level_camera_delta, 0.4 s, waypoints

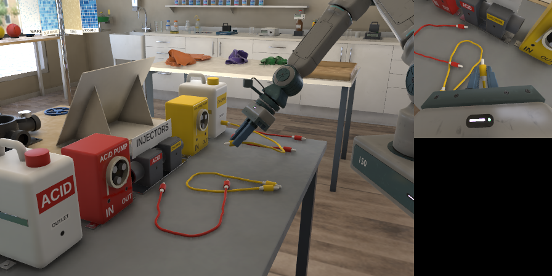R 83 378 1055, -65 74 -16, -23 0 97, 16. Base. Camera 472, 0 33 94, 100 0 0

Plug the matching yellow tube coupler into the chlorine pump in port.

R492505544500538500485 B500500500
